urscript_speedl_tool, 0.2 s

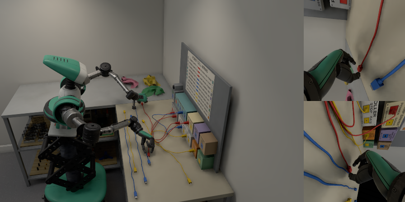R -28 1064 1254, 3 71 -70, 100 0 4, 14, tips 15 26 125, 15 66 126, 6 44 75, -10 40 66, -21 39 59. L -90 1063 1901, -10 71 70, -99 0 -14, 17, tips 15 -25 125, 15 -70 125, 6 -43 74, -10 -40 66, -22 -39 59. Base. Camera 1091, 0 48 88, 100 1 0

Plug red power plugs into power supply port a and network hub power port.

speedl(in_tool([0.018, 0.026, 0.023, 0.02, -0.04, 0.04]), a=5) # right
rq_move(234) # right
set_thumb([0.001, 0.014, 0.003]) # right
set_index([0.001, -0.009, 0.004]) # right
set_middle([0.000, 0.000, 0.000]) # right
set_ring([0.000, -0.001, 0.009]) # right
set_little([0.000, 0.000, 0.000]) # right
speedl(in_tool([0.010, 0.006, 0.006, 0.00, 0.00, 0.00]), a=5) # left
rq_move(211) # left
set_thumb([0.000, 0.000, 0.000]) # left
set_index([0.000, 0.000, 0.000]) # left
set_middle([0.000, 0.000, 0.000]) # left
set_ring([0.000, 0.000, 0.000]) # left
set_little([0.000, 0.000, 0.000]) # left
set_base([0.000, 0.000, 0.00])
